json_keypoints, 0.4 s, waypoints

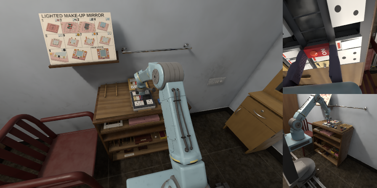R 652 50 863, 6 -2 -100, -100 -2 -5, 44. Base. Head -11 40. Camera 24 169 1436, 76 -14 -64, -19 -98 0
{"arm": {"points": [645.3, 51.5, 982.4, 683.7, 50.1, 864.4, 620.2, 49.1, 860.9]}, "base": [0.0, 0.0, 0.000], "head": [-0.186, 0.694]}

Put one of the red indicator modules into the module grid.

{"arm": {"points": [650.6, 51.6, 980.1, 678.5, 49.7, 860.2, 623.9, 48.8, 860.0]}, "head": [-0.189, 0.694]}
